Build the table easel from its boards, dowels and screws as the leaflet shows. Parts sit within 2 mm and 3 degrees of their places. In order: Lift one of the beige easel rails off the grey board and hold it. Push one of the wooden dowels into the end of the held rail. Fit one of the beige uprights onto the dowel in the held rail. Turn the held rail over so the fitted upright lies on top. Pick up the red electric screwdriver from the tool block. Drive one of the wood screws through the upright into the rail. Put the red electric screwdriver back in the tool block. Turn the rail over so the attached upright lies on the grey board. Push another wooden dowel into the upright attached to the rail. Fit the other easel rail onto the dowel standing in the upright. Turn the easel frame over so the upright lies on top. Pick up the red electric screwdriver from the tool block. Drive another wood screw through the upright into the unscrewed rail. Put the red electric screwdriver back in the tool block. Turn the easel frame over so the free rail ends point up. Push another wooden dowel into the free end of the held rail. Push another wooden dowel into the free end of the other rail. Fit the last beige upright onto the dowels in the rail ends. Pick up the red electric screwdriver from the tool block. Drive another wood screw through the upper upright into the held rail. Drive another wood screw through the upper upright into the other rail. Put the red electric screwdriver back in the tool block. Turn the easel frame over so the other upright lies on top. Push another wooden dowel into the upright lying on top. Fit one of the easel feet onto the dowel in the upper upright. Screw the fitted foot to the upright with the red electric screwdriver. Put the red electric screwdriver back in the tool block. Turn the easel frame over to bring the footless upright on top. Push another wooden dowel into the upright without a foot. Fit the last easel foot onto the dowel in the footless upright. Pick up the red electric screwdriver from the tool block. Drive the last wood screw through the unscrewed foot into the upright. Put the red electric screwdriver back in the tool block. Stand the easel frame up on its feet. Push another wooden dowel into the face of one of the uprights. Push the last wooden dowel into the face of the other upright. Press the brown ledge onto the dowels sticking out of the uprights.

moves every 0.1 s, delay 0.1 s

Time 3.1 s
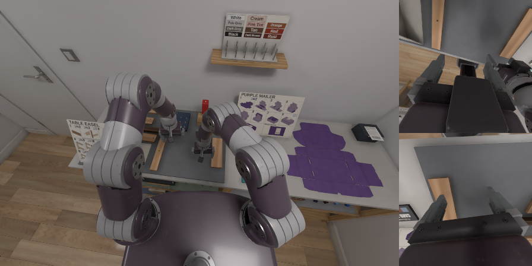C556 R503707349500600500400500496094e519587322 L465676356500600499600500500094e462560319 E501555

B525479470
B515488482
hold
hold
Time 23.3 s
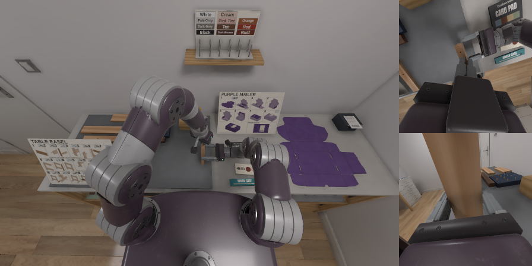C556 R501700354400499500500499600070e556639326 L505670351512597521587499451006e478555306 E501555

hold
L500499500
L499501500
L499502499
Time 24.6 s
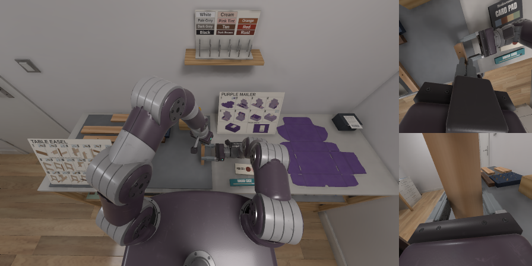C556 R501700354400499500500500600070e556639326 L505671351512597521587499451006e479556307 E501555

L499500500500500500511
L499499500
L499499500
hold
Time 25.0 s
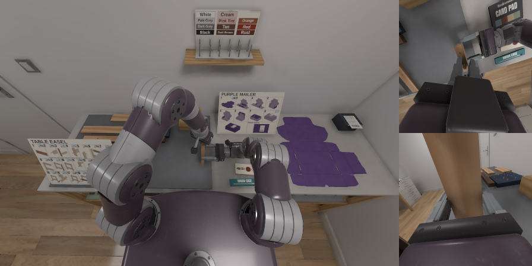C556 R501700354400499500500499600070e556639326 L505671351512597521587499451017e479556306 E501555

L499498499
L500492498
L501487497
L504491493
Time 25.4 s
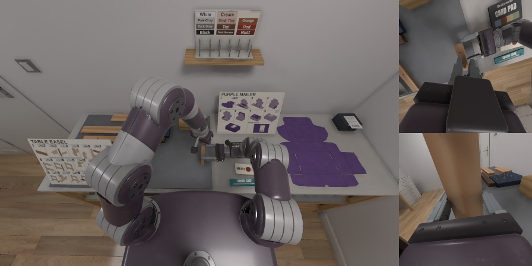C556 R501700354400499500500499600070e556639326 L505668351512597521587499451017e478554305 E501555

L506499490
L504505492
L501507496
L499508499
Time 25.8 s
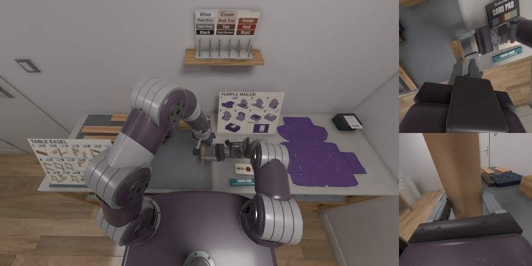C556 R501700354400499500500499600070e556639326 L507669348512597521587499451017e479554304 E501555

L499509499
L499508499
hold
hold
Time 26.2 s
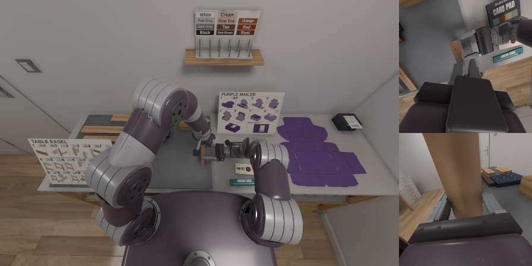C556 R501700354400499500500499600070e556639326 L507670349512597521587500451017e480555305 E501555

L499508499
hold
L499508499
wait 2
L499509498
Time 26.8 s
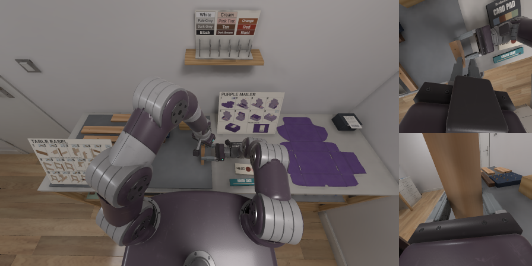C556 R501700354400499500500499600070e556639326 L507670349512597521587500451017e480555305 E501555

L499510498
hold
hold
hold
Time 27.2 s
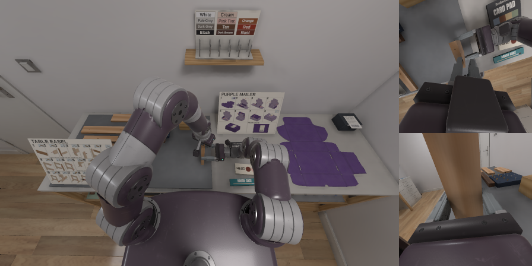C556 R501700354400499500500499600070e556639326 L507671349512597522587500451017e480555305 E501555

L499510498
L499511498
hold
hold
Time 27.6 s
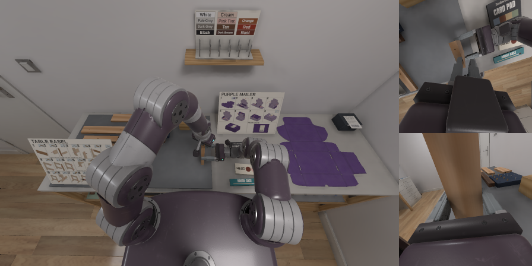C556 R501700354400499500500499600070e556639326 L507671349512597522587500451017e480555305 E501555

hold
L499512498
L499513498
hold
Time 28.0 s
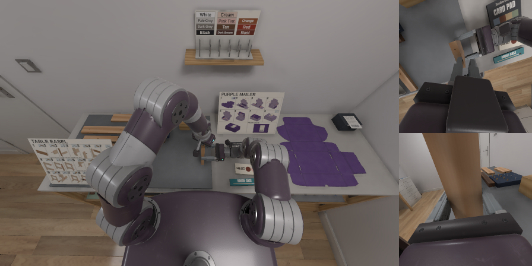C556 R501700354400499500500499600070e556639326 L507671349512597522587500451017e480555306 E501555

hold
hold
L499500499
L497487499
L486472500
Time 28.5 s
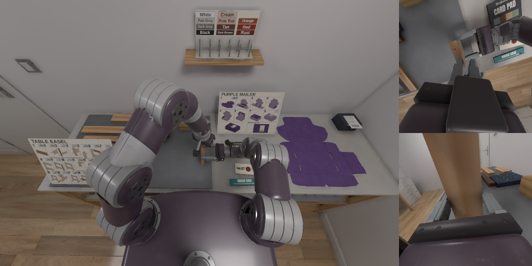C556 R501700354400499500500499600070e556639326 L507670348512597521587500451017e479554304 E501555

R499499499 L472466499
R499493499 L461470499
R499484499 L455475499
R499476499499500500500 L452478499
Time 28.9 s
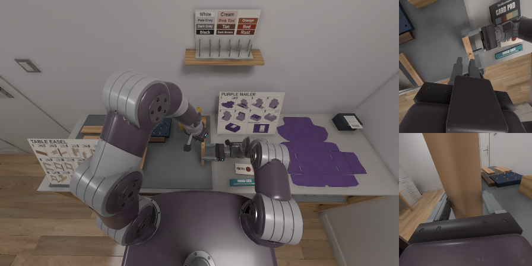C556 R501698353400500500500500600070e556635326 L494657348513597521587499451017e467544296 E501555

R499472499498499500500 L452478498
R499475499 L452479498
R500480499501500501500 L452479499
R500488499 L452479499
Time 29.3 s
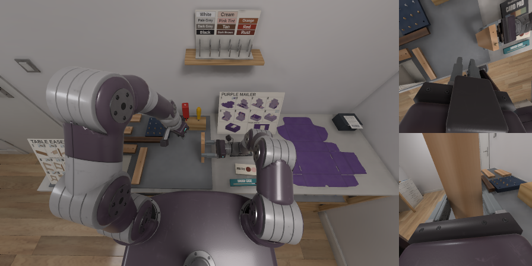C556 R501689354400500500500502600070e556626327 L476649348514597521587498451017e459540290 E501555

R500494500501500501500 L454479499
L461482499
L470487499
L482492499
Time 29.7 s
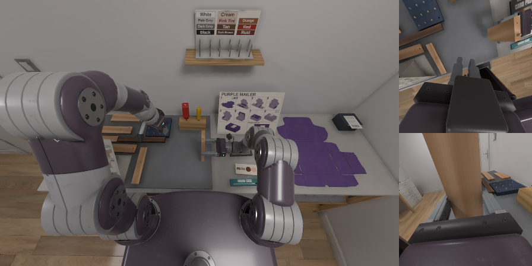C556 R501686354400499500500501600070e557623327 L456640348514597521587498451017e451537283 E501555

L491496499
L497498499
L499499499500500501500
hold
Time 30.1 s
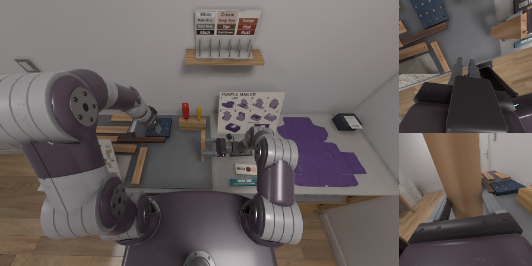C556 R501686354400499500500501600070e556623327 L452638348513597521587499451017e450537283 E501555

hold
B496500500
B483500500
B468500500
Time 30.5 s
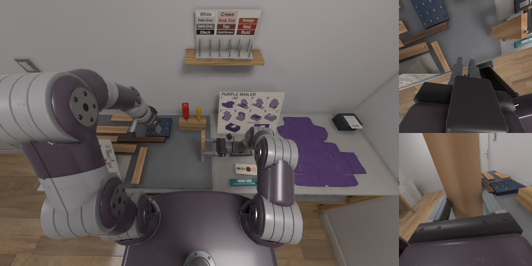C556 R501686353400499500500501600070e556623324 L452638348513597521587499451017e450537279 E501555

R500497493501500500500 B457500500
R500496492 B454500500
B460500500
B474500500
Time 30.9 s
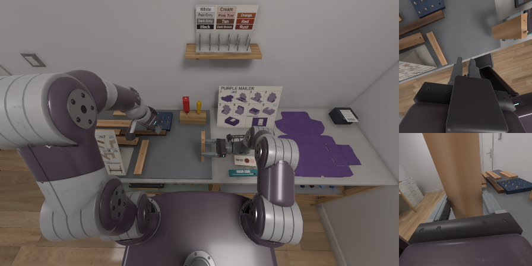C556 R501685354400499500500500600070e556623327 L452637348513597522587500451017e450537282 E501555

B490500499
B498503493
B497509482
B492515470
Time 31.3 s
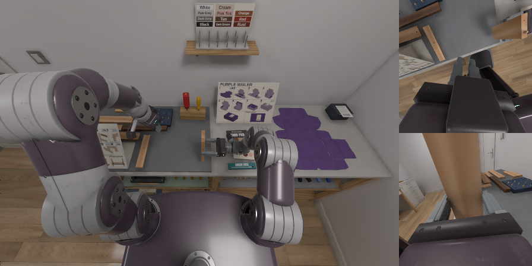C556 R501686354400499500500501600070e556623326 L452639348512597521587499451017e449537282 E501555

B488519460
B485524450
B482528441
B481532434
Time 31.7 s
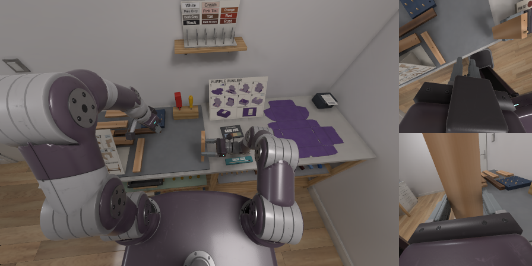C556 R501685354400499500500500600070e556623326 L452638348512597521587500451017e449537283 E501555

B480534429
B479537425
B479537425
B479537425
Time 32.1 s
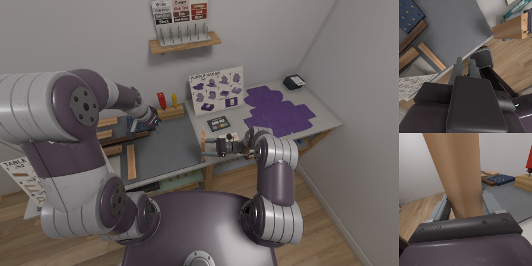C556 R501686354400499500500500600070e557623324 L452638348512597521587499451017e449537283 E501555

B479536424
B481534429
B482531435
B483529440
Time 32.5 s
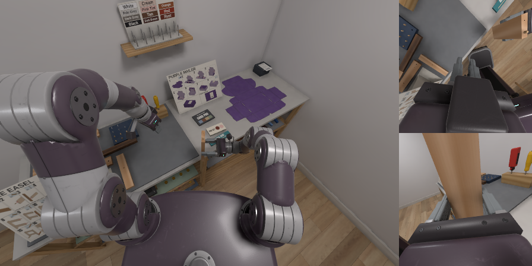C556 R501686354400499500500500600070e557623326 L452638349513597521587499451017e450537284 E501555

B485525448
B488520457
B491515468
B494510479
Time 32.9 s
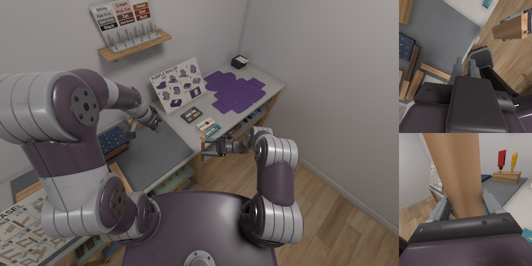C556 R502686354400499500500500600070e557623327 L452638349513597521587499451017e451537284 E501555

B497505490
B498502494
B495503488
B491506476
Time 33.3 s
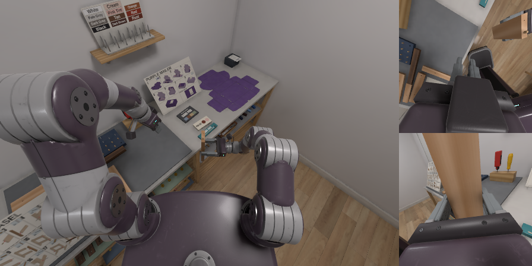C556 R501686354400499500500500600070e557623326 L452638348513597521587499451017e450537282 E501555

B488509464
B485512455
B482515446
B480517438
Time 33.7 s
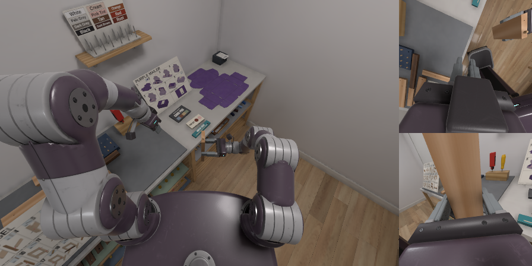C556 R501686353400499500500500600070e557623325 L452638348512597521587499451017e450537282 E501555

B478519432
B477520428
B476521424
B475522423
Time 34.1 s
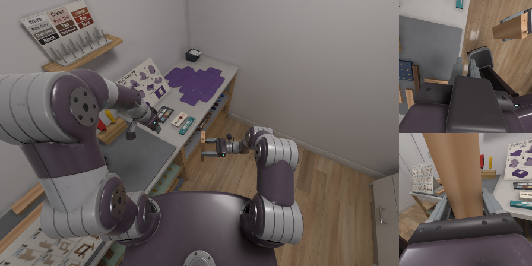C556 R501686354400499500500500600070e558623324 L452638348512597521587499451017e450537283 E501555

B475522423
B476521426
B477519430
B479517436
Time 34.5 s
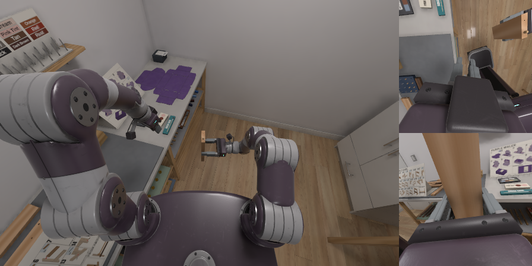C556 R501686354400499500500500600070e558623325 L452638348512597521587499451017e450537283 E501555

B482516443
B484514450
B487511459
B490508469
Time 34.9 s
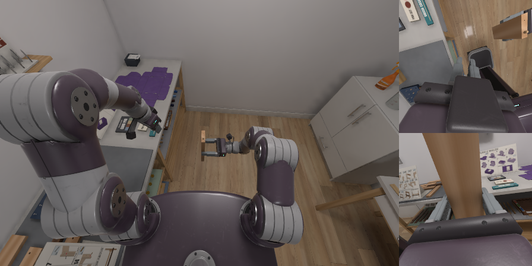C556 R501686354400499500500500600070e557623326 L452638348513597521587499451017e450537283 E501555

B494505481
B497502492
B495507499
B488519500
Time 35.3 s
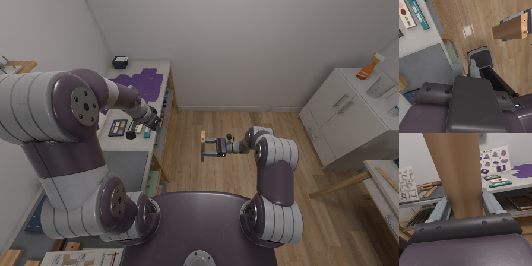C556 R501686354400499500500500600070e556623327 L452638348513597521587499451017e449537283 E501555

B480532499
B475540499
B475541500
B478535500
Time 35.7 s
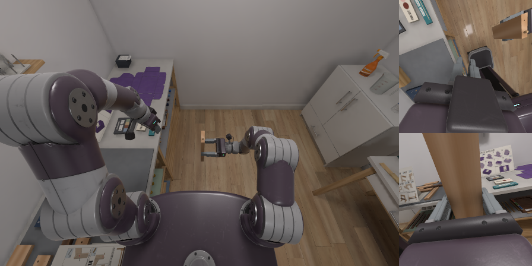C556 R500686353400499500500500600070e555623326 L451638347512597521587500451017e449537281 E501555

B485524500
hold
hold
hold
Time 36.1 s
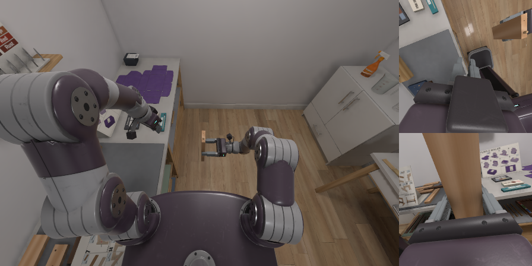C556 R503686354400500500500500600070e559623329 L454638349513597521587499451017e453537284 E501555

hold
L495499496
hold
hold
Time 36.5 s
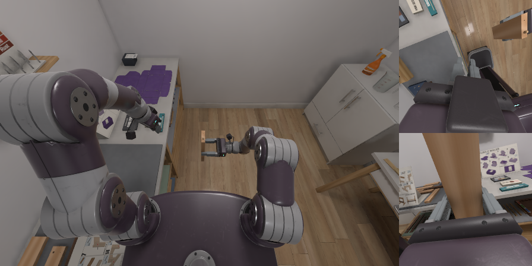C556 R501686353400499500500500600070e556623327 L452638348513597521587499451017e450537282 E501555

hold
hold
hold
E502500
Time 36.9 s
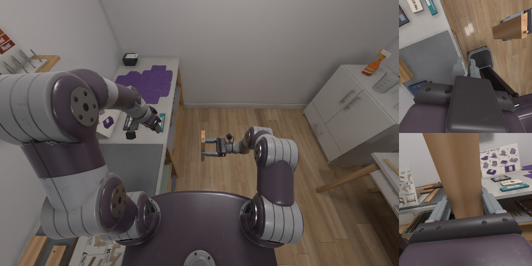C556 R501686354400499500500500600070e556623327 L452638348513597521587499451017e450537283 E501555

E515499
E540497
E573494
E604492
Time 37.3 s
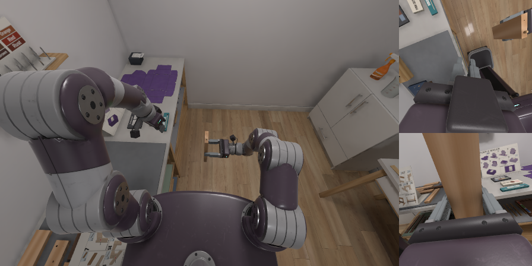C556 R513686353400499510510500600070e566623321 L464638352515597520582499443017e456537287 E506555

E630490
E646489
E651489
E646489
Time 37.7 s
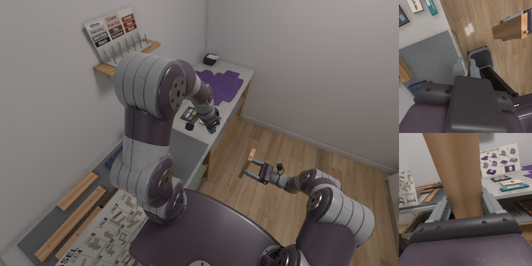C553 R576687326421499561561500579070e603624272 L534639352523597509539499408017e492538301 E538553

E630490
E604492
E571495
hold
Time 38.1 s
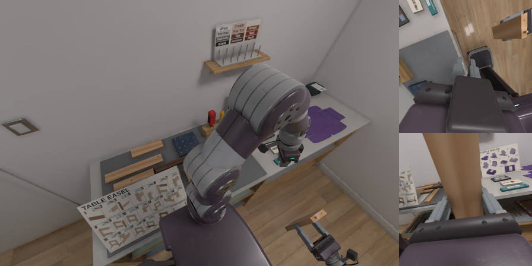C551 R615688272464499593593500536070e610625211 L592640316524597496485499401017e530538295 E570550

hold
hold
hold
hold
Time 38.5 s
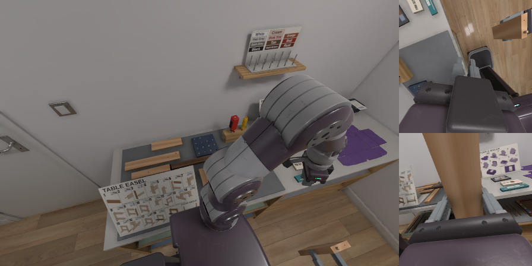C551 R618688261473499596596500527070e608625201 L600640307524597494476499403017e536539291 E575550

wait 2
L488504507500499500503
L477509514500498501506
L468513520500497502500
L462515525500496502503
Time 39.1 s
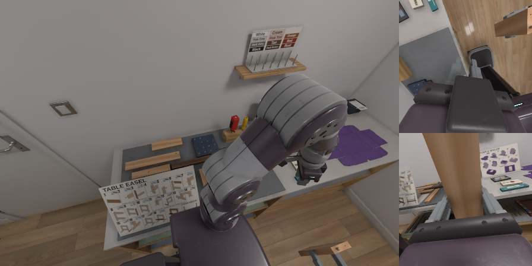C551 R618688261473499596596500527070e608625201 L593643312523597494478499402023e534539293 E575550

L459516527500496502500
L458517527501496502504
L458518527501496502500
L458517527501496503504
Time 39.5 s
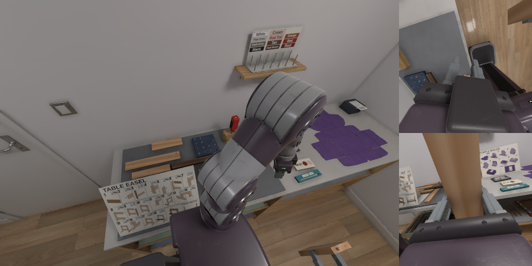C551 R618688261473499596596500527070e608625201 L576650323521598495484498401030e530540298 E575550

L458517527501496503500
L458517527501496503504
L458517527501496503500
L458517527501496503503
